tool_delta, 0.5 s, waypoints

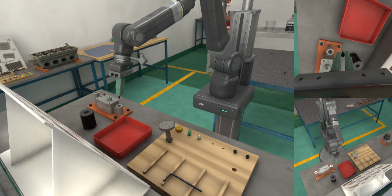R -134 325 687, -20 97 -12, -33 -19 -93, 9. Base. Camera 465, -3 46 89, 100 7 0

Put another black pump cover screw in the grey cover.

R426461534518520460491 B500500500
